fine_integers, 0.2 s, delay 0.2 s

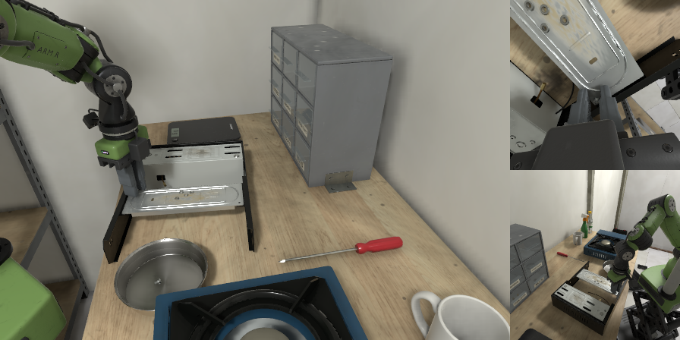R 27 414 936, 0 0 -100, 22 -98 0, 16. Camera 563 84 1335, -48 69 -54, 83 56 -2
2727,41424,93561,31214,3404,-47,1585

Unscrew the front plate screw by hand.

1886,41280,93539,31398,769,46,1587
